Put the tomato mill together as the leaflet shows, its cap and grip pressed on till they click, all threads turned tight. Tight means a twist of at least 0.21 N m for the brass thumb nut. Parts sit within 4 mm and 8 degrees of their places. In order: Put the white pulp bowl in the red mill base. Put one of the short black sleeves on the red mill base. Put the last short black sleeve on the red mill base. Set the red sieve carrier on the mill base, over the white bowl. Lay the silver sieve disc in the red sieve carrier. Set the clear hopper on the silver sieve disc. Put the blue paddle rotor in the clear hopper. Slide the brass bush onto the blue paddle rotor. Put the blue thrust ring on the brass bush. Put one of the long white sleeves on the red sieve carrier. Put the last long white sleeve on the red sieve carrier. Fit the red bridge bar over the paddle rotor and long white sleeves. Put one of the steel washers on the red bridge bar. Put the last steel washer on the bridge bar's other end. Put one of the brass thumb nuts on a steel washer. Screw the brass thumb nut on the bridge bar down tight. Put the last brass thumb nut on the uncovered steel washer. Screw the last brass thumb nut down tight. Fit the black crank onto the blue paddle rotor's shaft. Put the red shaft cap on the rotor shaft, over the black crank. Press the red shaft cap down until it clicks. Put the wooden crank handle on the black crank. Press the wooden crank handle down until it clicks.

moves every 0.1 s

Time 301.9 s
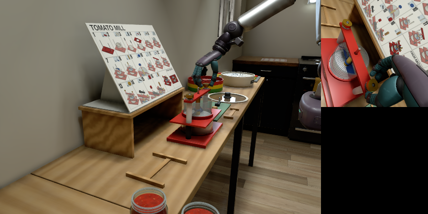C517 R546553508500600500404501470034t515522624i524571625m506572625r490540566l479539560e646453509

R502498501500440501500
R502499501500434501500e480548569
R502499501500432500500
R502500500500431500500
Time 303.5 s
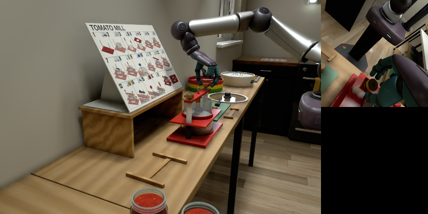C517 R547553509500600500594500465034t515522624i524571625m506572625r490540566l479539560e605491533

Rt500501500m500499500
Rt500505500i500497500m500495500
hold
Rt500504500i500497501m500495500
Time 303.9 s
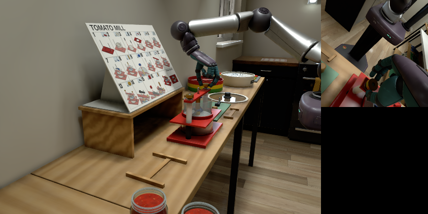C517 R547553509500600500593500465027t515526624i524569625m506567625r490540566l479539560e605491533

Rt500504500i500497501m500495500
Rt500499500i500496500m500495500
Ri500494500m500495500
Ri500494500m501500500
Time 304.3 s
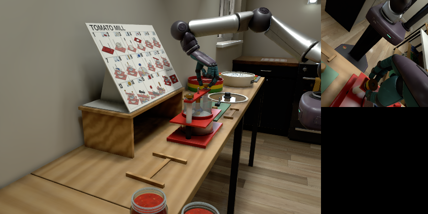C517 R547553509500600500594500465023t515525624i524563626m506564626r490540566l479539560e605491533

Ri500495500
Rt500501500i500499499m500498499
Rt500507498i499496498m499495498r500500499l500500499
Rt501510498i499495498m499493498r500500497l500500497
Rm500494498l501500497
R501499499500514500500t501509498i499494499m500494498r500500497
